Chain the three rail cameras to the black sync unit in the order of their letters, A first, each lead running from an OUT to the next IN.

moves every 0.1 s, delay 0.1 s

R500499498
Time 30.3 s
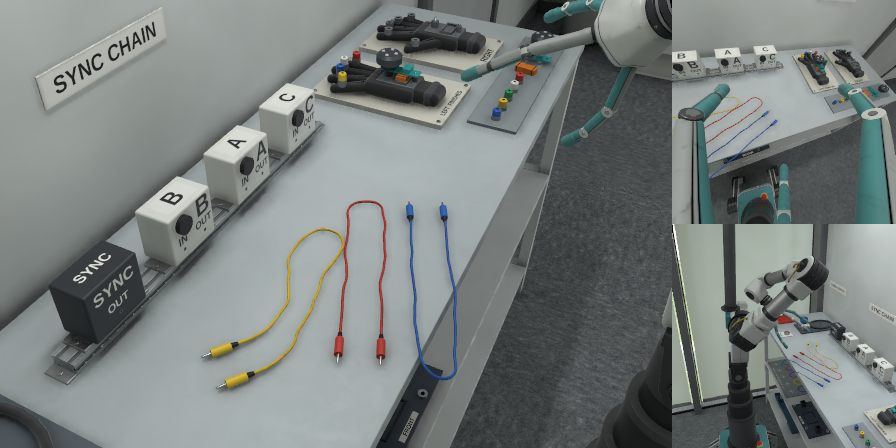C539 R561602451459567561590522537175t500404700i583548700m417548700e592519488

B499505500
B498518500
B497534500
B495546500
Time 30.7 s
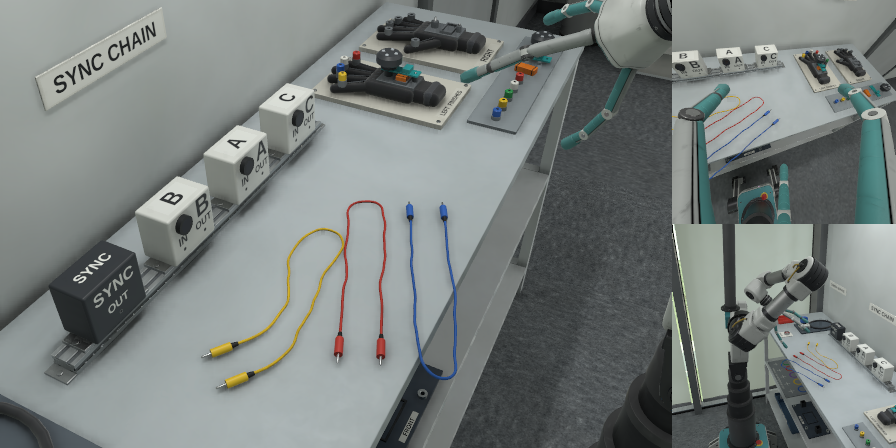C539 R560602449458568561590523537175t500404700i583548700m417548700e590519485

B495549500
B495543500
B497528500
hold
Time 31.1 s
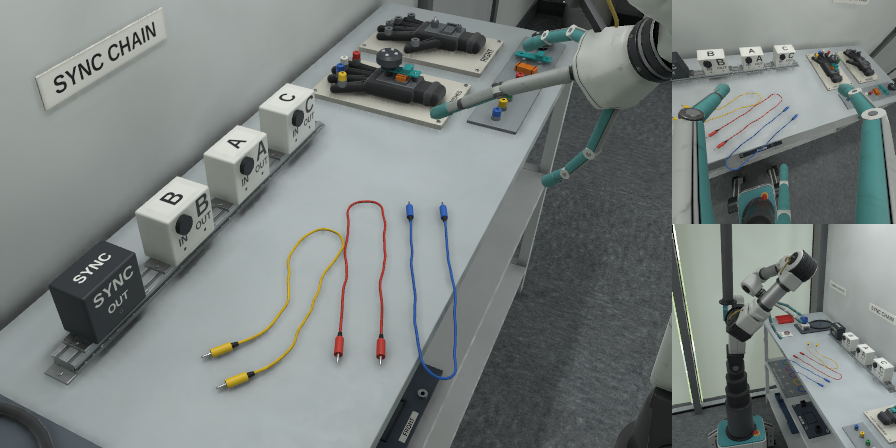C539 R548602427459567562591521537175t500404700i583548700m417548700e579518466

hold
hold
hold
hold
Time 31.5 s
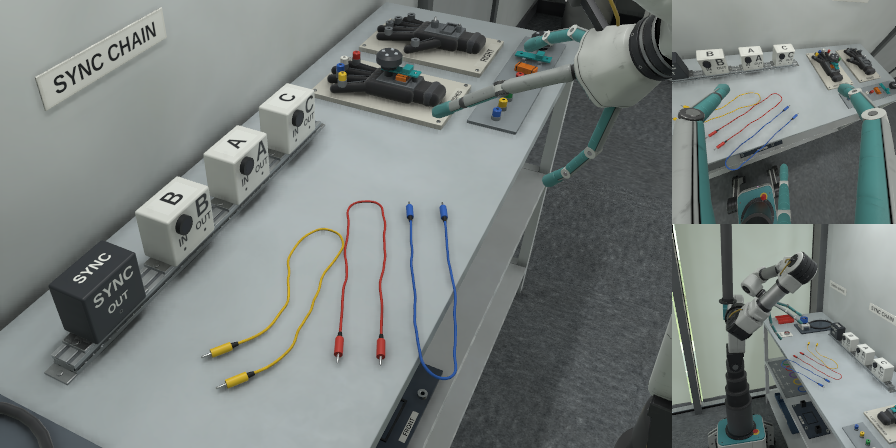C539 R550602430459567561590522537175t500404700i583548700m417548700e582520468

hold
hold
hold
hold
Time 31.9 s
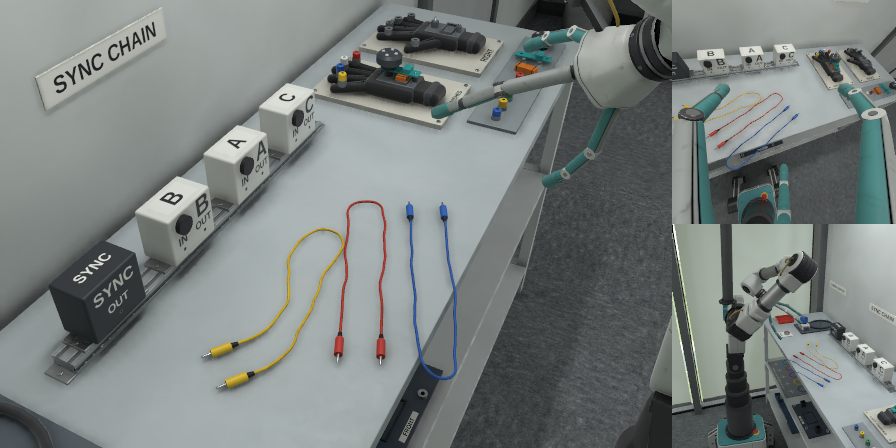C539 R550602429459567561590522537175t500404700i583548700m417548700e580519466

hold
B500500500
hold
hold
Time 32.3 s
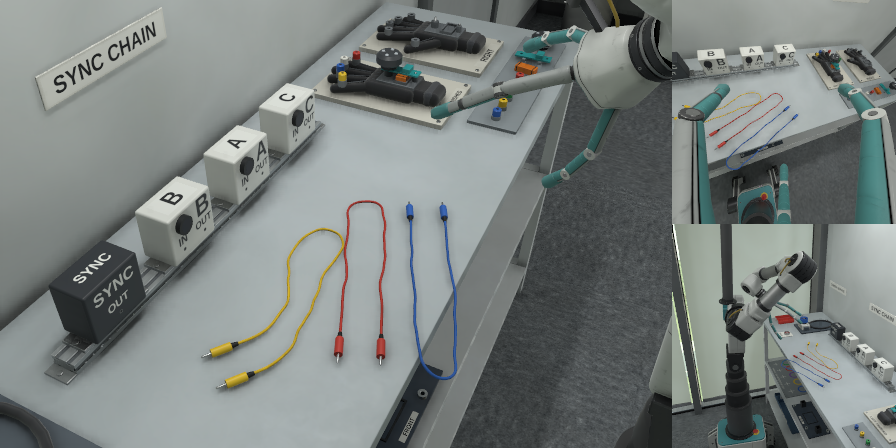C539 R550602429459567561590522537175t500404700i583548700m417548700e580519466

hold
R500499498
hold
hold
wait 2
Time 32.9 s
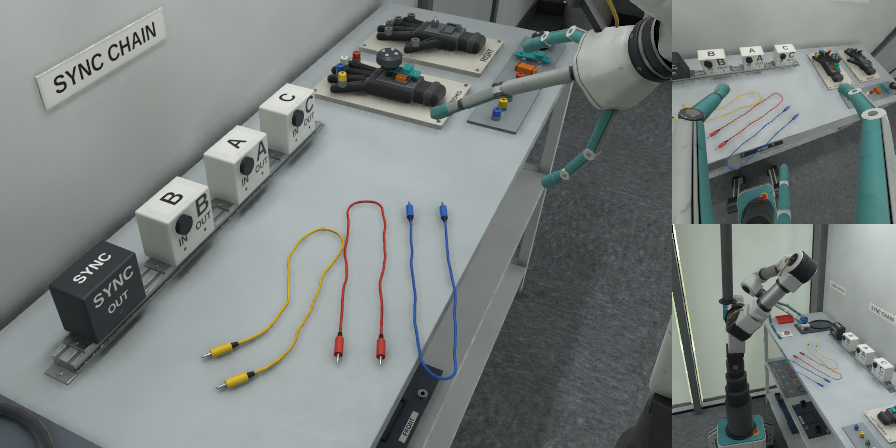C539 R550602429459567561590522537175t500404700i583548700m417548700e580519466

hold
R495500500499500499500t500506500i495497500m505497500e506503506
R490500502t500512500i490494500m510494500e510502510
R482501506497501498500t500512500i490494500m510494500e516504514
R477502509496501497500t500511500i491495500m509495500e521503516
R470502511495501496500t500511500i490495500m510495500e521506519
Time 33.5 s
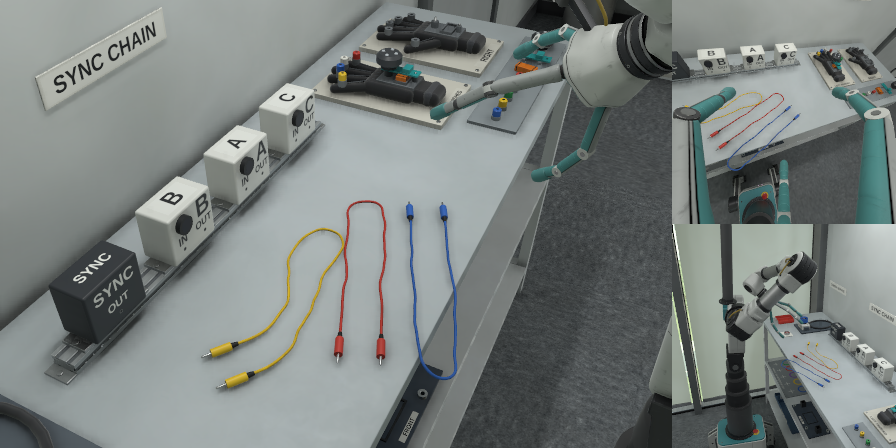C539 R548602429459568561591521537161t500413700i575543700m425543700e582519467

R465503513494501496500t500511500i490495500m510495500e514512521
R461506511493500496500t500511500i491495500m509495500e505519523
R460510507491499497500t500511500i491494500m509494500
R461514499490497498500t500511500i491494500m509494500
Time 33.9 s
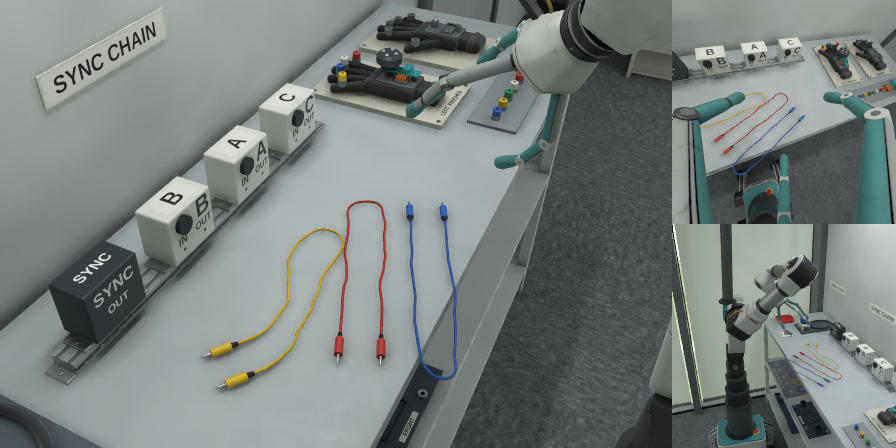C539 R537604433464574556592519534131t500429700i562536700m438536700e586522473

R463518492490496500500t500511500i490494500m510494500
R465520487490494501500t500511500i490494500m510494500
R466522485490494501500t500511500i490494500m510494500
R466522485490493501500t500512500i490494500m510494500
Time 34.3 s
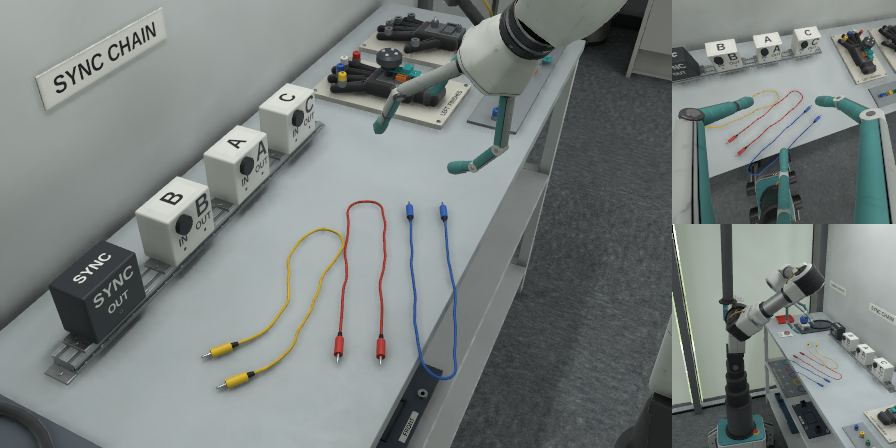C539 R526609433464580548592520534106t500441700i552530700m448530700e582529478

R466522485489494501500t500512498i490494500m510494500
R466523485489494501500t500512487i490494491m510494491e486531515
R466523485489494502500t500512476i489494481m511494481
R466523485490493502500t500512472i490494471m510494471
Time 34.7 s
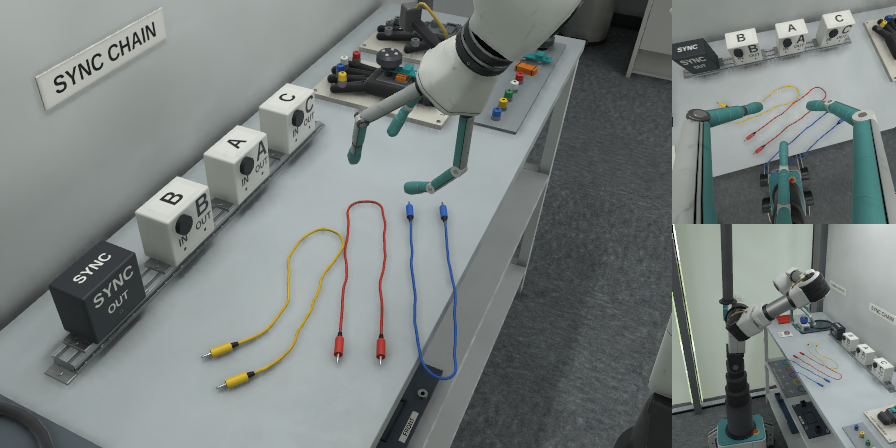C539 R513618427461585534589526538071t500459696i537521698m463521698e576537481

R466523485490494502500t500511481i491495477m509495477
R466523485490494502500t500511492i492495487m508495487
R466523485489494502500t500509498i491495496m509495496
R466524485489494502500i495497499m505497499
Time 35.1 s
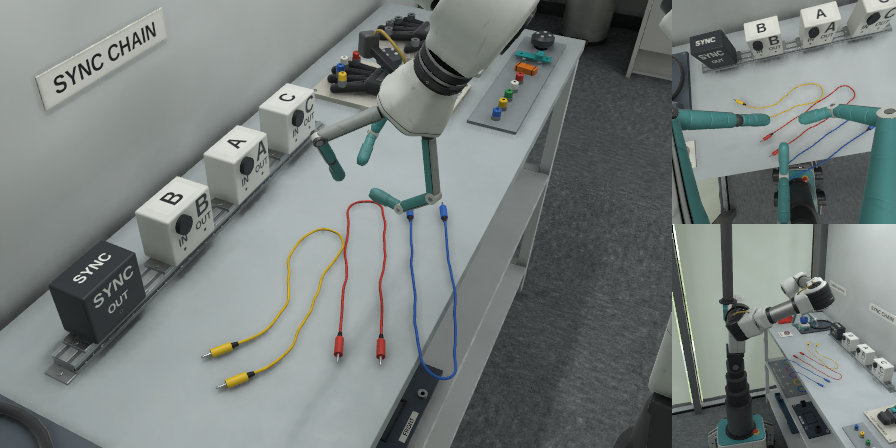C539 R502626422458588521586532540041t500475668i524513669m476513669e571547484

R467524485489494502500t500505499i495497499m505497499
R467524485490494502500t500503498i497499498m503499498
R467524485490494502500t500510495i489494494m511494494
R467524485490494502500t500501500i499499500m501499500
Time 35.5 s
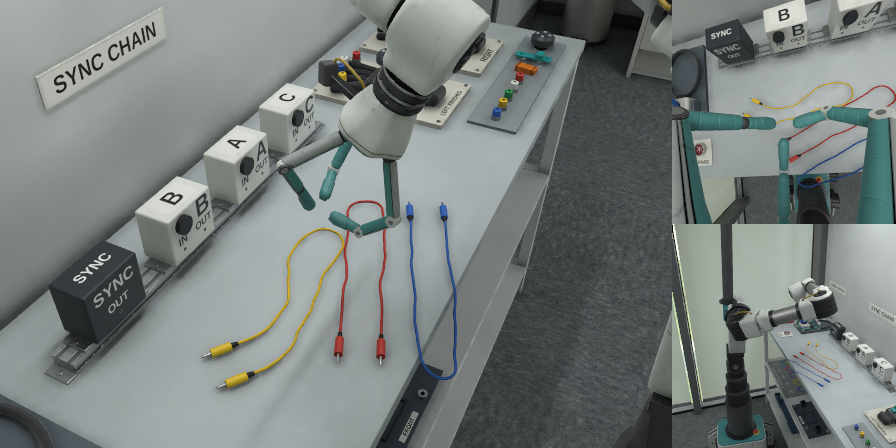C539 R490634416455589508583538542025t500482667i517509667m483509667e567556486

R467524485489494502500t500506497i493496497m507496497
R466525485489494502500t500495504i504502504m496502504e491532503
R466525484489494502500t500497502
R467525484490494503500t500495503
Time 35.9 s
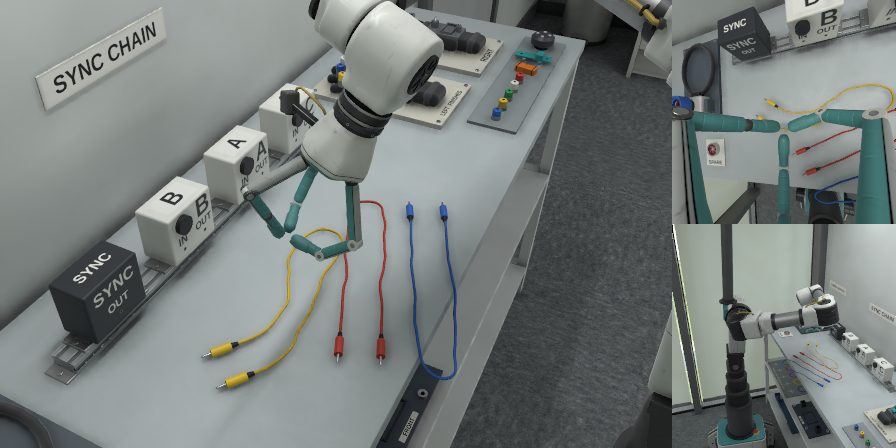C539 R479642411454589494579544542012t500488665i511506664m489506664e563567487

R467525484490494503500
R468526485490495503500
R470527486490495503500
R477530488492496502500
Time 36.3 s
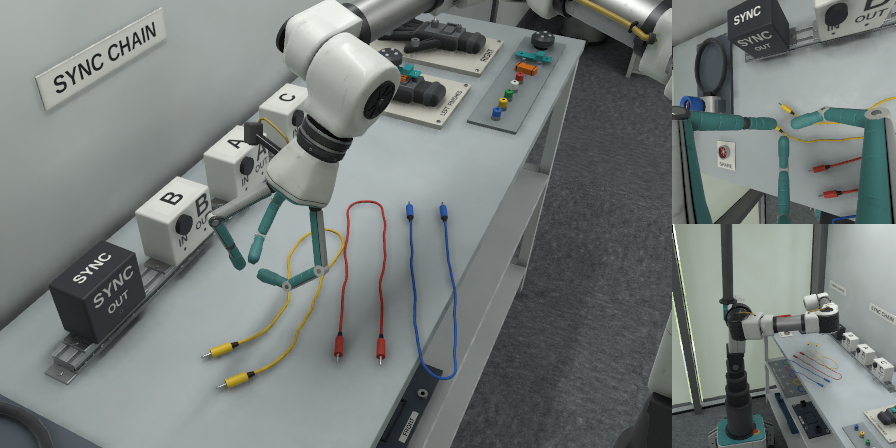C539 R469650405453586481575550542022t500483667i515508668m485508668e559577486

R485532491
R493532495
R497529497499500501500
R499526498
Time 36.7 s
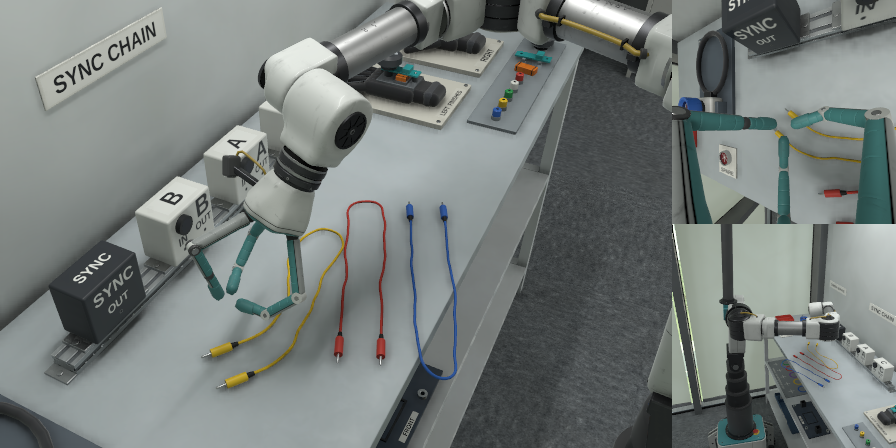C539 R462661402453584474573554541022t500483667i515508668m485508668e557587485

R500522498e500511500
R501518498
R501513499
R500508499
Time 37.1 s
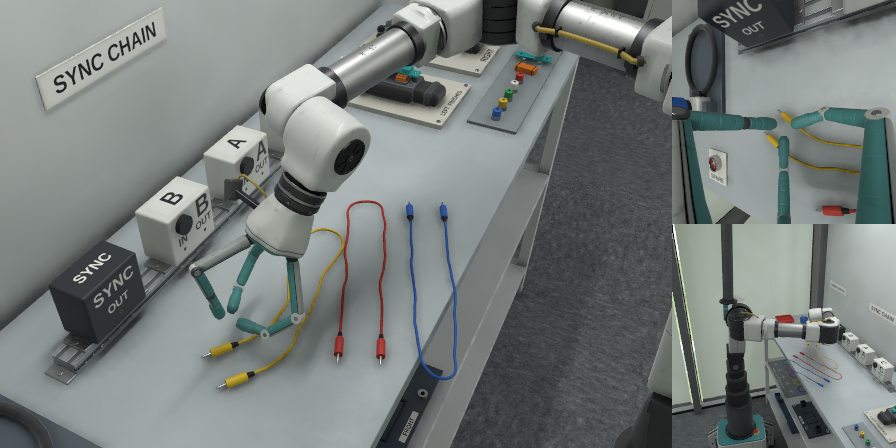C539 R462669402452584473573555541022t500483667i515508668m485508668e556591485

hold
hold
hold
hold
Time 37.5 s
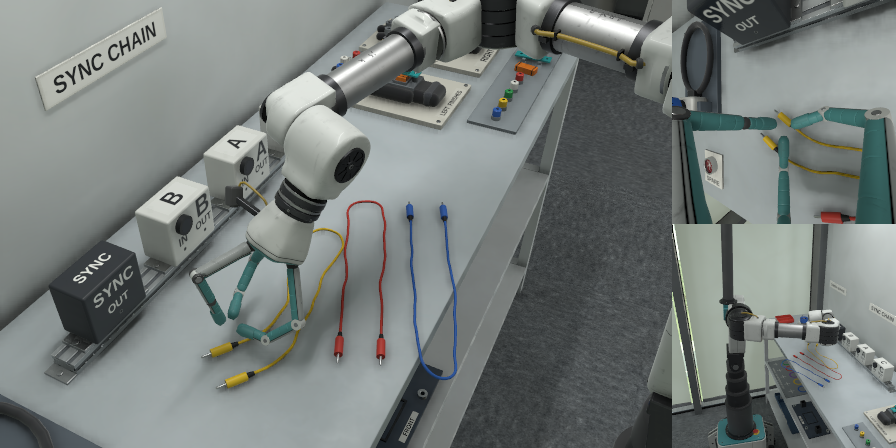C539 R462671402452584473573555541022t500483667i515508668m485508668e556592484

hold
R501499498
R501498497
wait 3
R499504497500495500500
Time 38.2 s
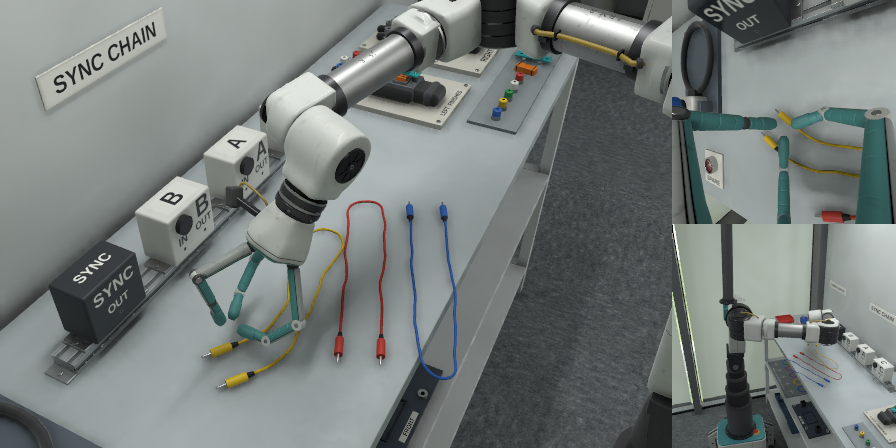C539 R462671401452584473573555541022t500483667i515508668m485508668e556592484

R498509496500491500500
R498514495500489500500
R498516495500489501500
R498515495500492501500
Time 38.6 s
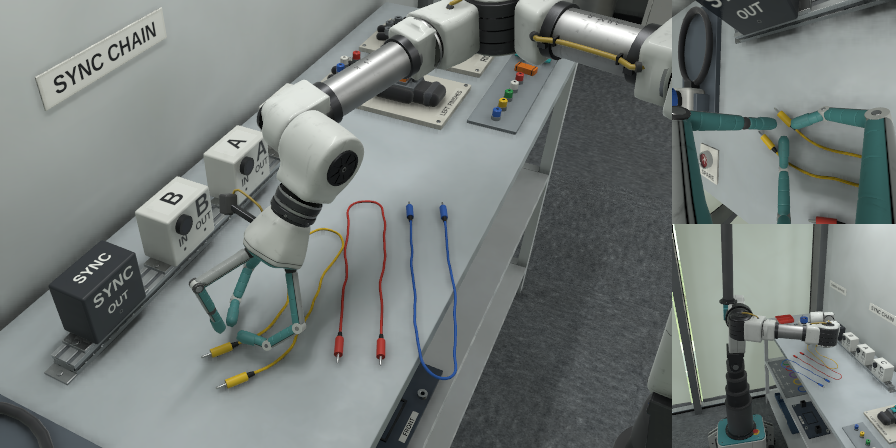C539 R462674400455584469569555547022t500483667i515508668m485508668e556594484

R499514496500494500500
R500511498500497500500
R500509498500499500500
R500506499500504500500
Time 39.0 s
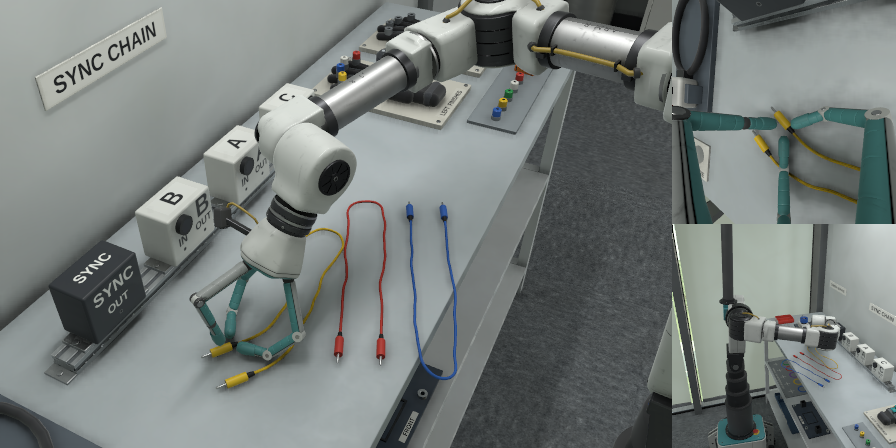C539 R461678399457583466566555551022t500483667i515508668m485508668e556599484

R500503499500510500500
R500502499500513500500
R500501499500514500500
R500502499500511500500i500501500
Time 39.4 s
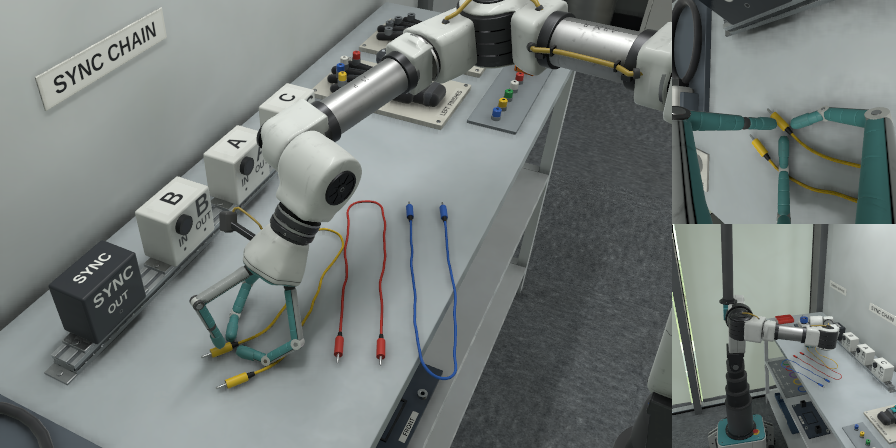C539 R461680400453583470571555544021t500483667i515508668m485508667e555598483

R500501499m500501500
Ri500502500
hold
Rm499502501
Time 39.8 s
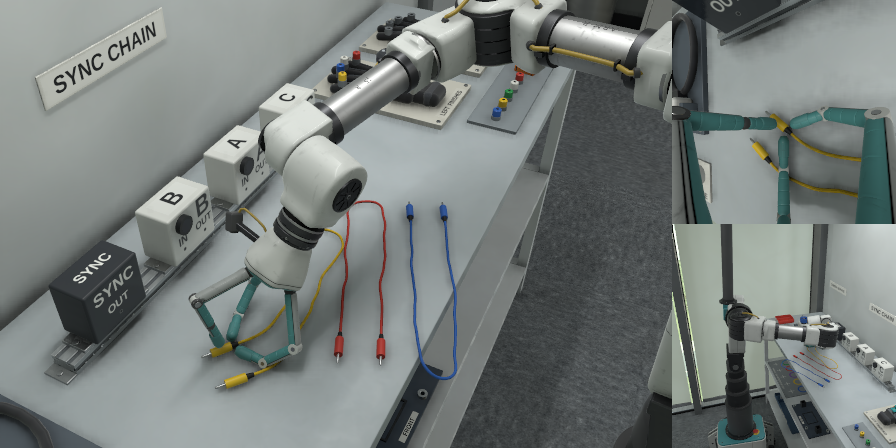C539 R461680400451583474574555539021t500483667i515507667m486508667e554597482

Ri500503501
R500501499t500505500i496499501m504498501
R501502499
R501503499t500505500i496498501
Rt500505500i496498500m504498500
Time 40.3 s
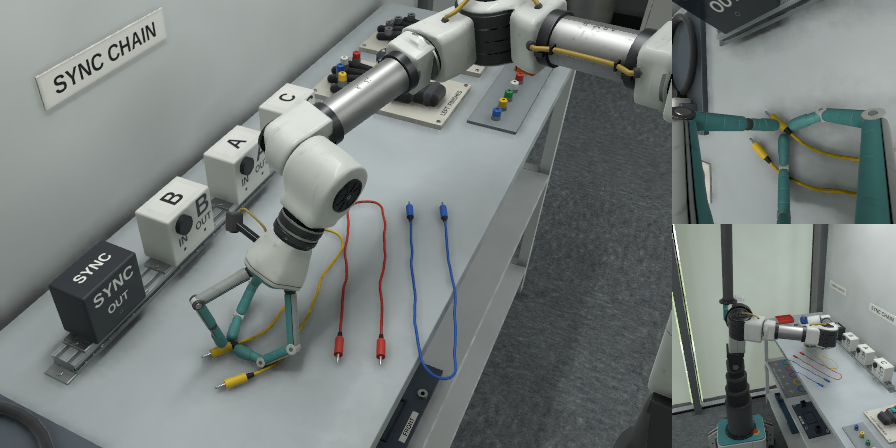C539 R461680400451583474574555539013t500487667i512506667m488506668e554597482

Rt500505500i495498500m505498500
Rt500499500i495499500
R500500499t500501500i499500500m501500500
R499494499t500503498i497499498m503499498e500493501
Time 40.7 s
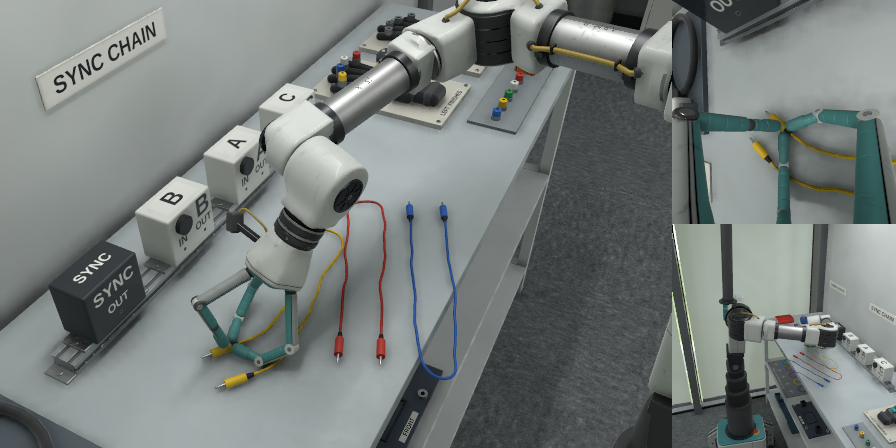C539 R461680400451583474574555539008t500489668i509504668m491504668e554597482

R497483498500501501500t500506497i496499497m505498496e499490500
R495470498500503501500t500504498i495498497e499483501
R493463497499507502500t500503499i494497497m506497497e499483500
R491462496497513503500t500502499i493497496m507497497e497481498
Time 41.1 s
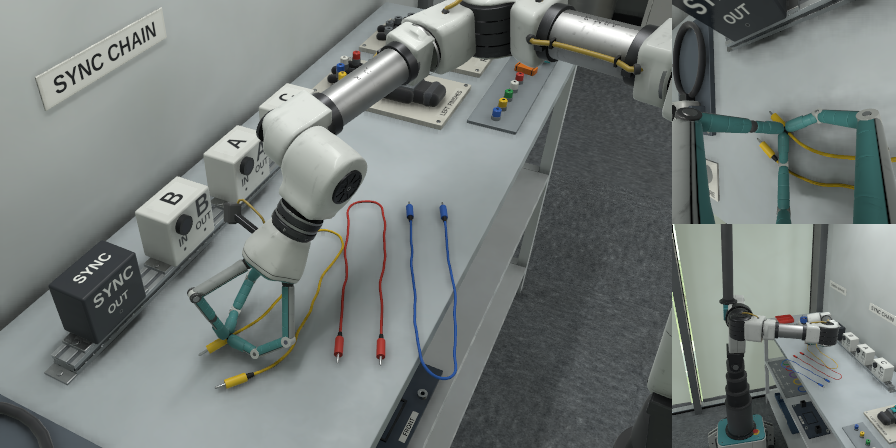C539 R460674400450583475574556537003t500493665i508504667m492503666e554594482

R489469495496518504500t500503499i493497497m508497497
R489480494496521505500t500504498i492497496m508497496
R489489495496522506500
R489494495496523506500
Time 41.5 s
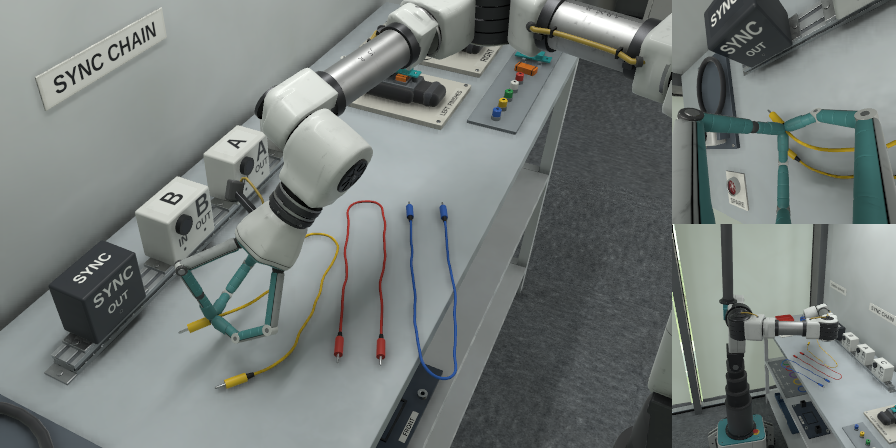C539 R456665399443580482577560520001t500495664i508503667m493503667e552589481

R489497495496523507500
R488497494497524507500t500502500
R488497494497524507500e482507480
R488497494498524507500i491497495e480507477
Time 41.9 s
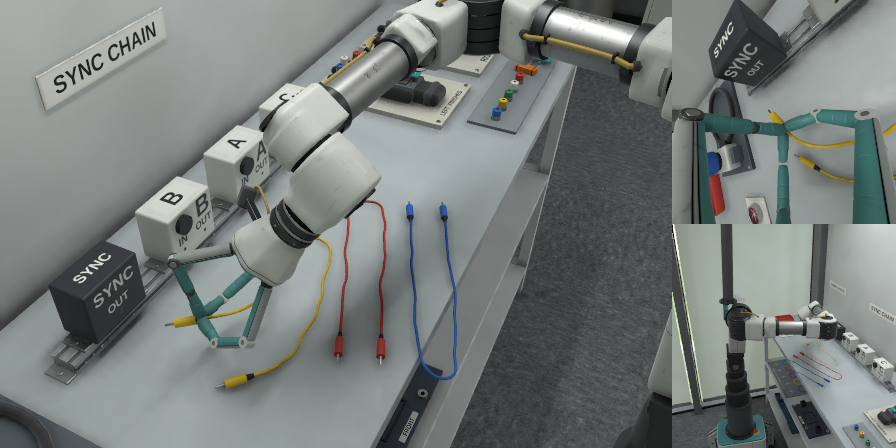C539 R452664399434575494575566498001t500496664i508503667m493503667e548591477

R488498494498523507500e480508476
R487500494498523507500e480511474
R484502497498521507500
R482505499499519507500
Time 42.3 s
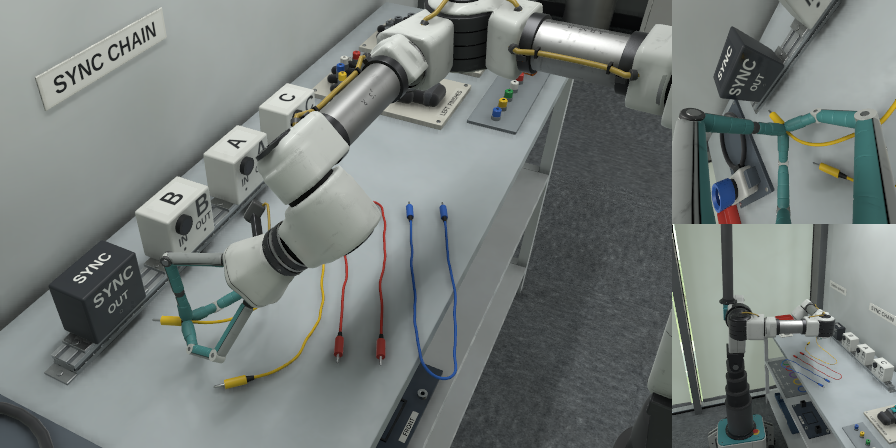C539 R447664399429570510567571477000t500496664i508503668m493503667e541593469

R480509502500517506500
R479512505500514504500
R480512506500510503500
R483511506500506502500
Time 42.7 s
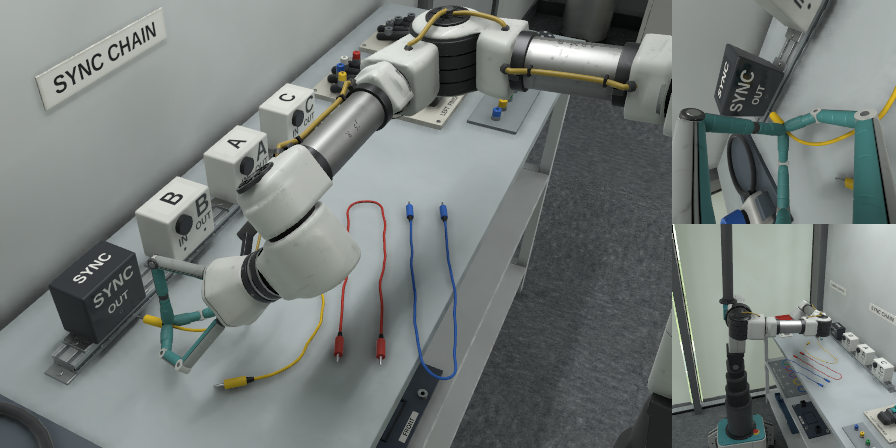C539 R440666401428566522557574465000t500496664i508503668m493503667e536598461

R488508505
R493504502500502501500
hold
hold
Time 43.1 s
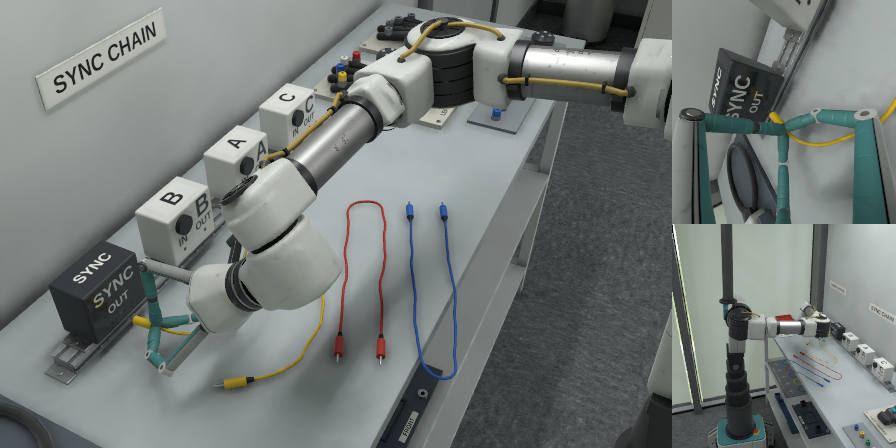C539 R436669403428565525555575463000t500496664i508503668m493503667e535600458

hold
R500499500501501501500
R499498502501502502500
R499498503502503503500
R499497503502503503500
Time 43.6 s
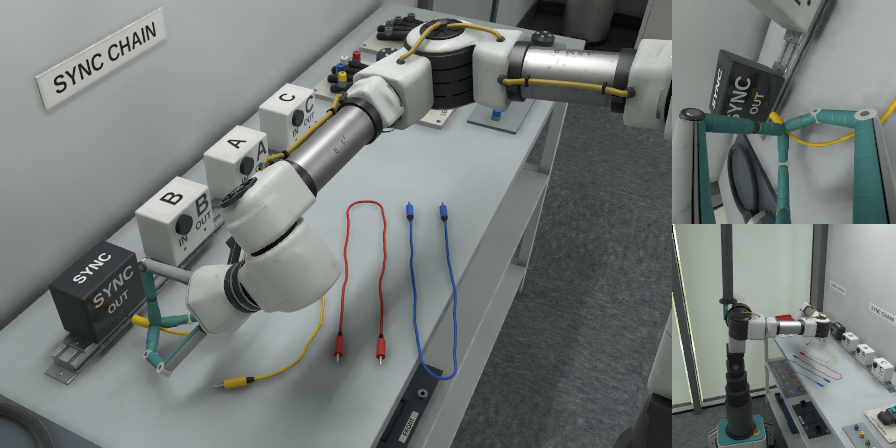C539 R436669403428564526554576463000t500496664i508503668m493503667e535601457

R498498502
R497499502
R496500501500501501500
R496501500
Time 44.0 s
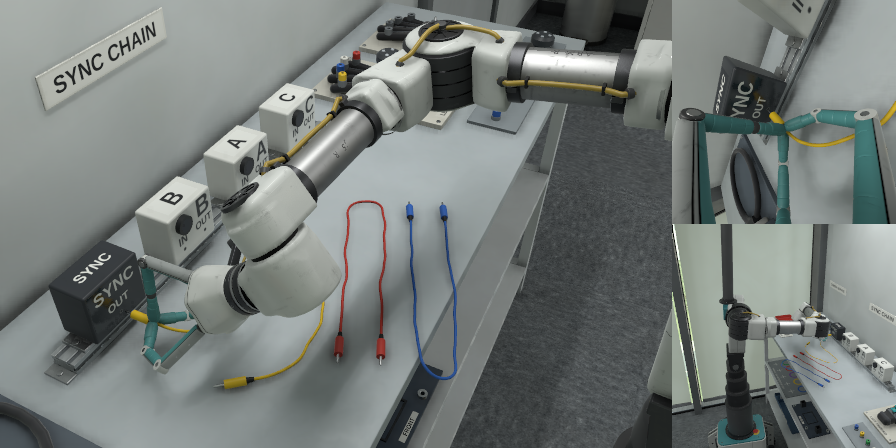C539 R435668405427562529551578463000t500496664i508503668m493503667e534601457

R496502498
R495502498
R496501499
R496500500
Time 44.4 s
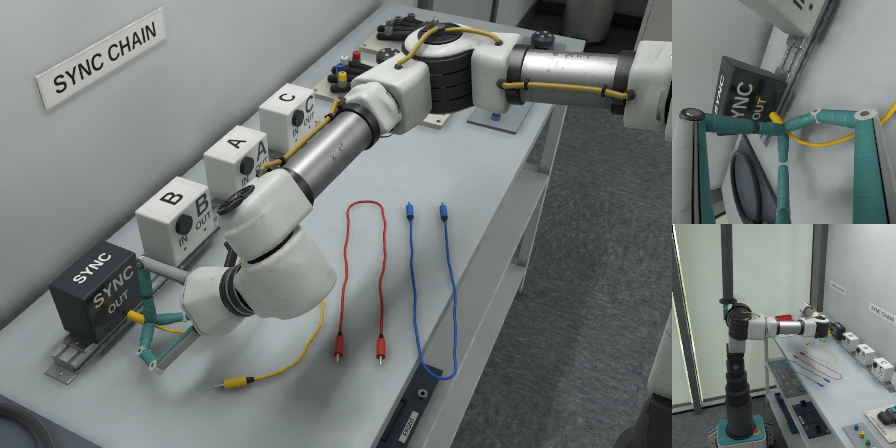C539 R434669405427561530550578462000t500496664i508503668m493503667e534602456

R497498501
R497498501
R497498501
hold
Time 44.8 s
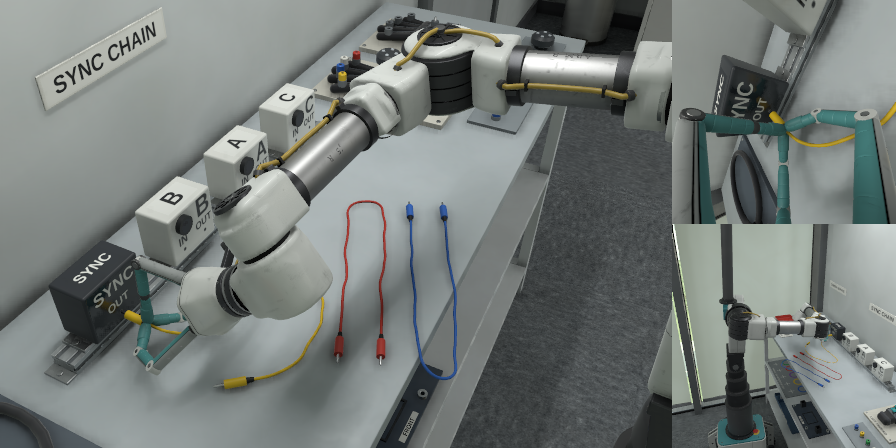C539 R433669405427561530550578462000t500497664i508503667m493503667e534602456

hold
hold
R496499502
R493499504
R490499505
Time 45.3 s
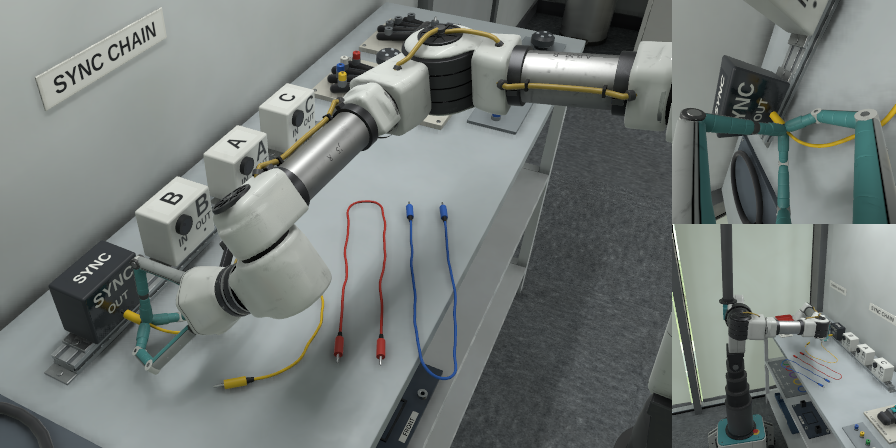C539 R432669405427561529550578462000t500497664i508504667m493504667e534602456

R489499505
R489498505
R488498506
R487499508e498496498
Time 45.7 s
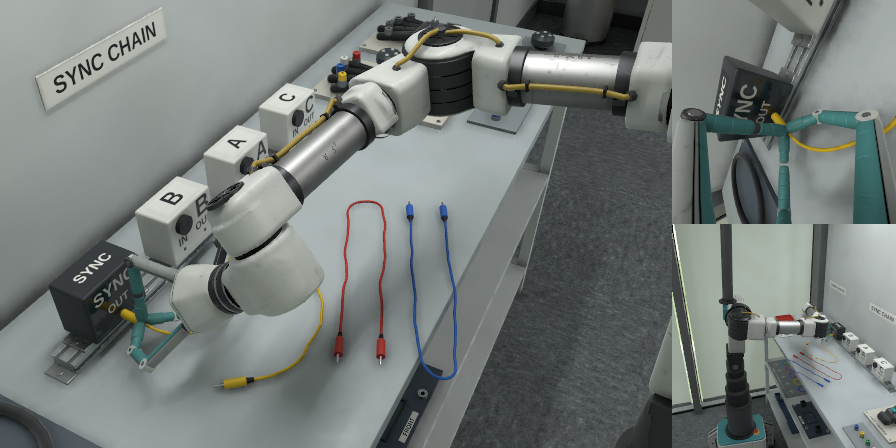C539 R430669406427561529550578462001t500498663i508505667m492505667e534602455

R486499508e498497498
R487499508i492494498m509495497
Rt500497503i494495499m507495498
hold
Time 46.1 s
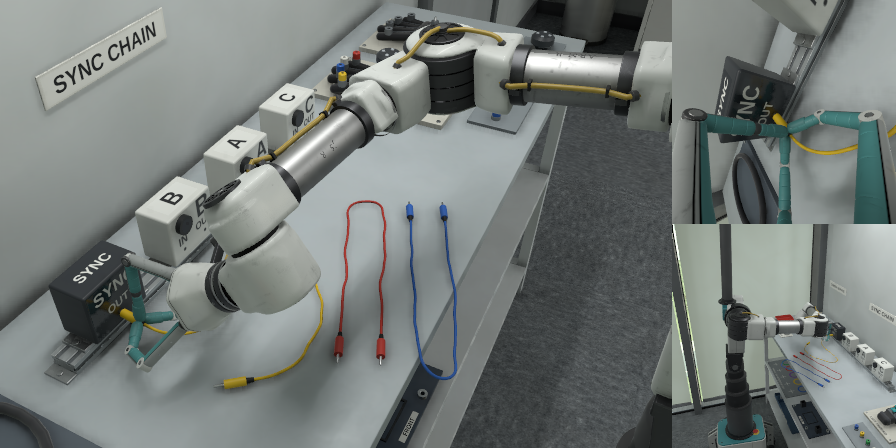C539 R430669406427561529550578462002t500499662i508507665m492506666e533601455

hold
R486500509
R485500510
R485500510
hold
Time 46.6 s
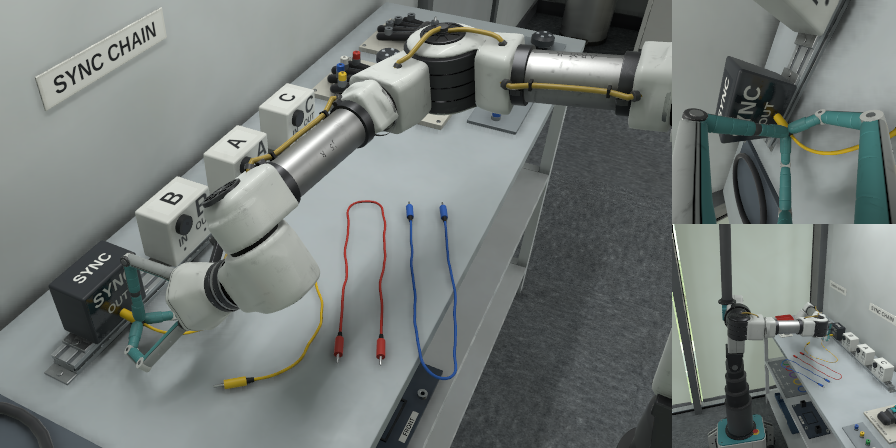C539 R429669406426561529550578462002t500500661i509508665m492507666e533601455

hold
R483501511
R481501512
R482501511
hold
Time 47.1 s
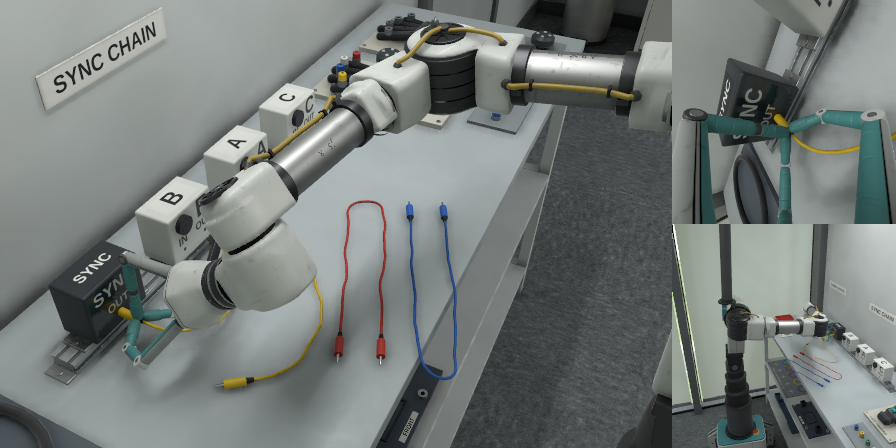C539 R428669407427561529550578462003t500500661i511508665m492507665e533601454

hold
R488501508
R492501506
R496501504
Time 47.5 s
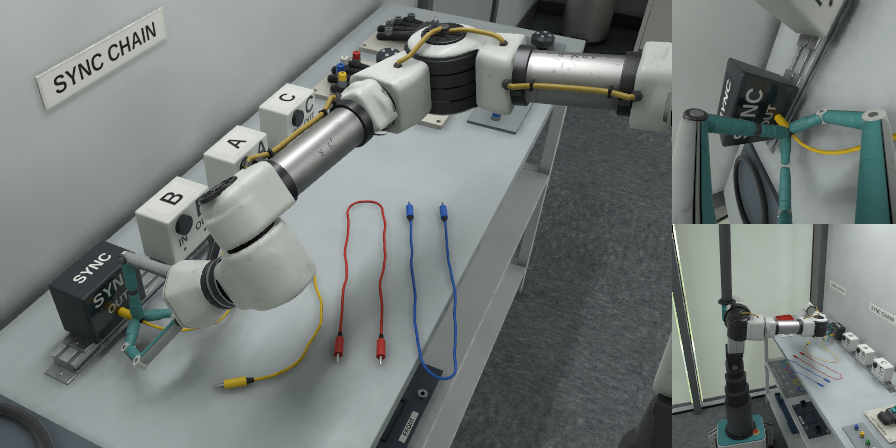C539 R428669407426561529550578462003t500501661i511508664m492507665e533601454

R499501502
R502501500
R505501499
R506500498
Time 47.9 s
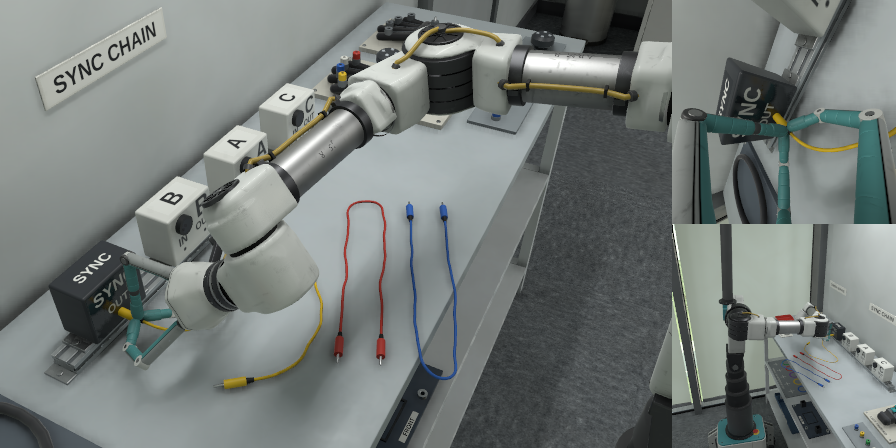C539 R429669406427561530550578462002t500498663i510505667m493504667e533601455

R506500498
R505500497t500500501i492497497
hold
R504499497t500502499i492497496m507497496
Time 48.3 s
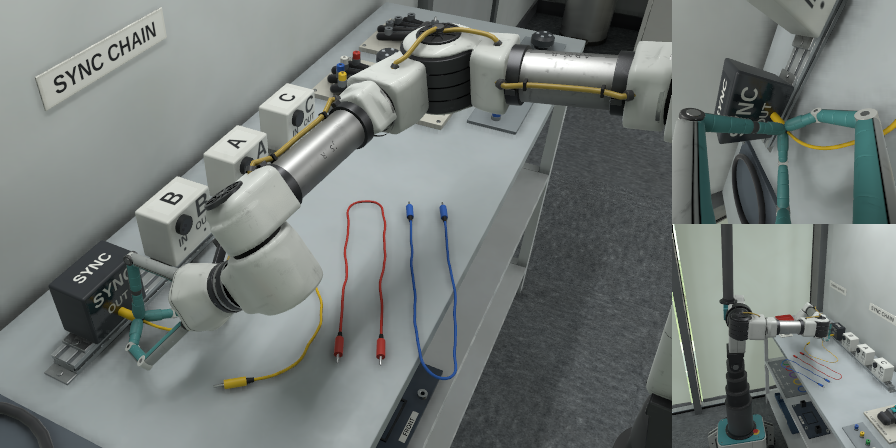C539 R430669406427561530550578462002t500495665i508503668m493503668e534601456

Rt500503499i491497495m508497496
Rt500504498i491497494m509496495
Ri490497494m510496494
Rt500504498
hold
R502499498t500503499i491497494m509497494
R501499498t500497500i497500496m504500496
Rt500492502i503504498m498504498
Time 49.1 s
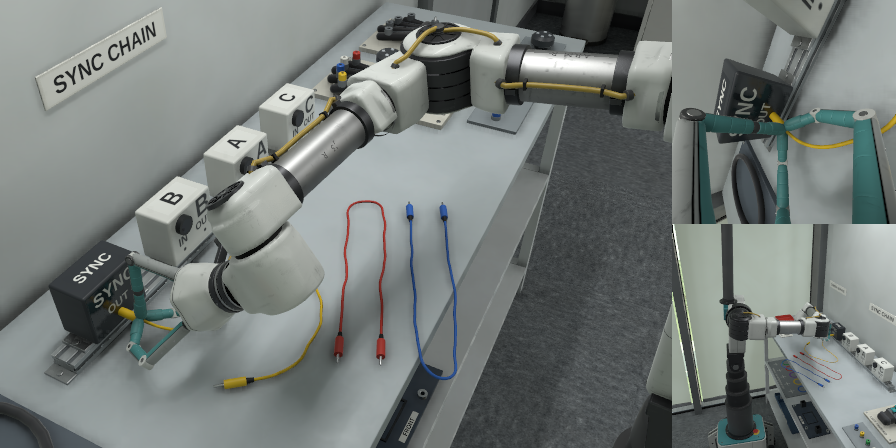C539 R431669406427561530550578462001t500496665i508502669m492502669e534601456

Rt500490503i505505499m495505499
R501499498i505506500m495505500
R500499499i503503501
Rt500499500i501501500
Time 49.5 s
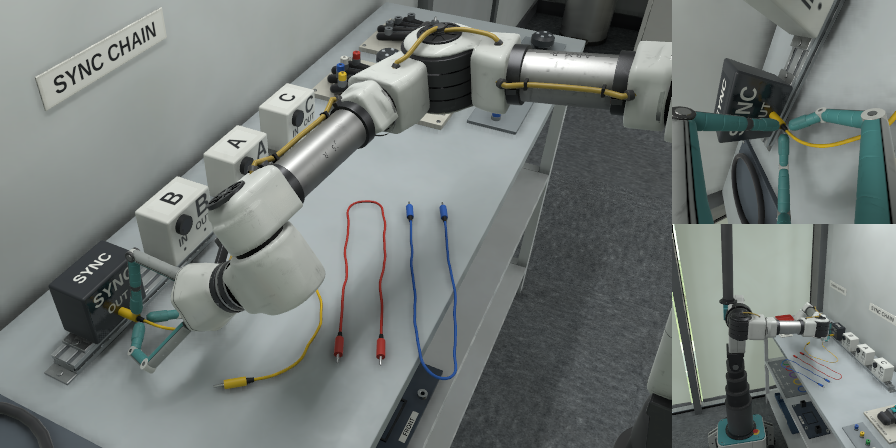C539 R431669406427561530550578462016t500486668i512507667m488507667e534601456

Ri500499500
R501498499t500497500i502501500m498501500
R505490497500499500500
R511481494500497499500
R521473489500492496500
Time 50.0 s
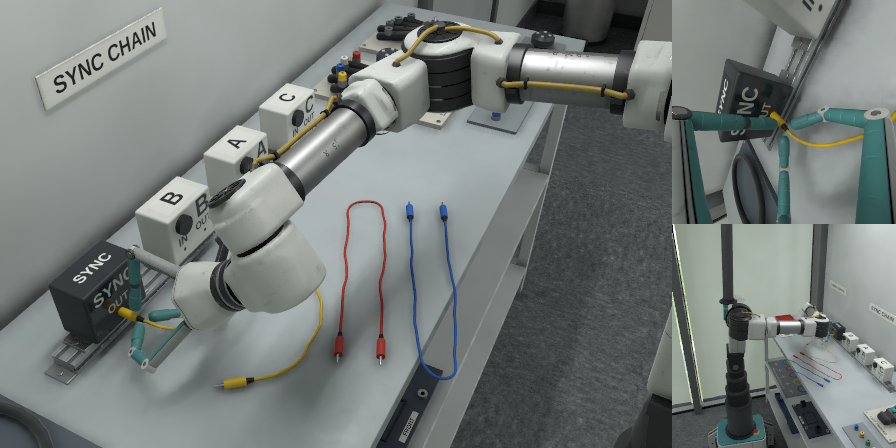C539 R431669406427561529550578462020t500483668i514508668m486508667e534601456

R529472486501487494500e511476522
R533478486501482491500
R534488485501479490500
R533496486501478489500
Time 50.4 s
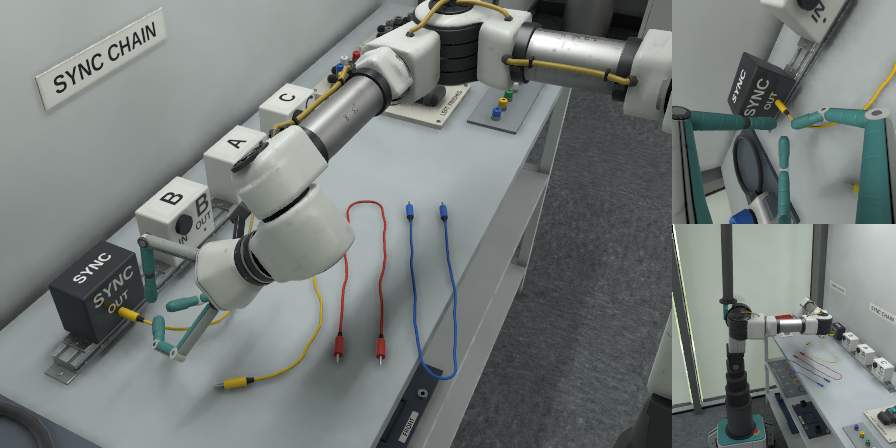C539 R440660402427566519560574471021t500483668i515509668m485509667e537594462

R533501485502477489500
R532502485503477489500
R533503484503477489500
R534506484503477489500e512492515
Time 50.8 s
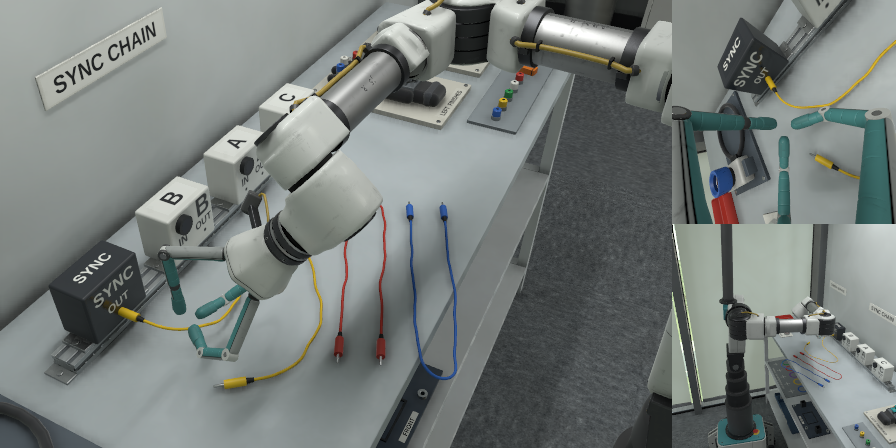C539 R451661396433574503574567490021t500483668i515509668m485509667e542591470

R534509484503478490500e510493512
R534514484504481492500
R532517484503485493500
R527519486502489495500
